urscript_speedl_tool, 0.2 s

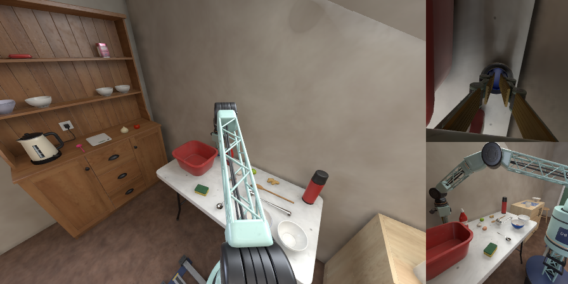R 63 846 1168, 4 100 5, 61 -7 79, 22. Base. Camera 1633, 0 53 85, 100 0 0

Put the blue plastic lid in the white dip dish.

speedl(in_tool([0.001, -0.002, 0.036, 0.00, 0.00, 0.00]), a=5)
rq_move(223)
set_base([0.000, 0.000, 0.00])
